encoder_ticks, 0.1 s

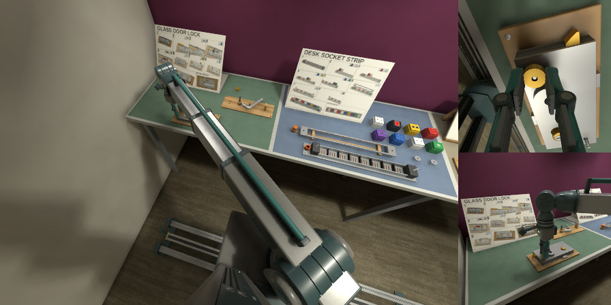R joints -50 91 180 180 0 -91 -28, 571 632 946, 0 0 -100, 98 -20 0, 22. Torso joints 669. Camera 19 189 1642, 48 14 -86, 29 -96 0
1474,3084,180,180,2049,1012,1731,22,669

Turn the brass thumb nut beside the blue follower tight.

1474,3084,179,179,2049,1012,2112,0,669
